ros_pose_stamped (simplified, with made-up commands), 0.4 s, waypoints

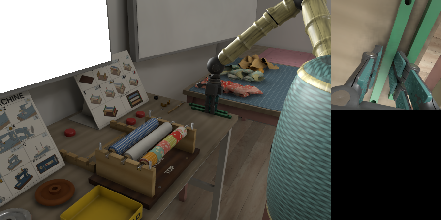R 641 -460 764, 0 0 -100, 11 -99 0, 24. Base. Camera 19 851 1394, 52 -75 -41, -81 -58 4
pose: {position: {x: 0.6411, y: -0.4597, z: 0.7644}, orientation: {x: -0.998, y: -0.057, z: 0.002, w: 0.001}}
gripper: {position: 0.0237}
base: {forward: 0.0000, left: 0.0000, turn_left: 0.000}

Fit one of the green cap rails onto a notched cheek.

pose: {position: {x: 0.6409, y: -0.4595, z: 0.7637}, orientation: {x: -0.998, y: -0.057, z: 0.001, w: 0.002}}
gripper: {position: 0.0097}
